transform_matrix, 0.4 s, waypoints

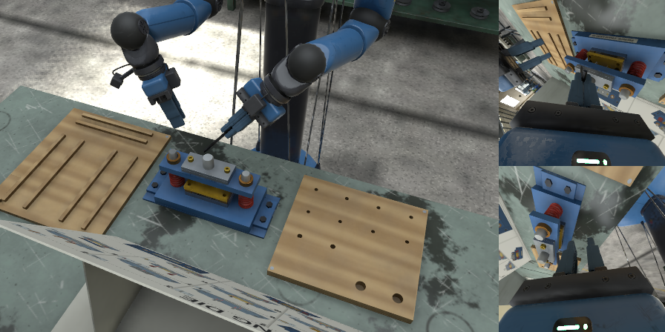R 402 -188 133, 10 39 -92, -93 -29 -23, 22. L 438 -53 160, 27 -65 -71, 47 73 -49, 5. Base. Camera 1111 138 842, -64 -14 -75, -22 98 1
right matrix: 0.356 -0.929 0.105 0.402 -0.874 -0.291 0.388 -0.188 -0.330 -0.230 -0.916 0.133; gripper: 0.022
left matrix: -0.838 0.473 0.273 0.438 0.201 0.732 -0.650 -0.053 -0.507 -0.490 -0.709 0.160; gripper: 0.005
base: 0.000 0.000 0.000

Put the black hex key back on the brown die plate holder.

right matrix: 0.355 -0.929 0.105 0.399 -0.877 -0.292 0.383 -0.243 -0.325 -0.227 -0.918 0.128
left matrix: -0.935 0.273 0.226 0.456 0.144 0.875 -0.461 -0.073 -0.324 -0.399 -0.858 0.179; gripper: 0.000
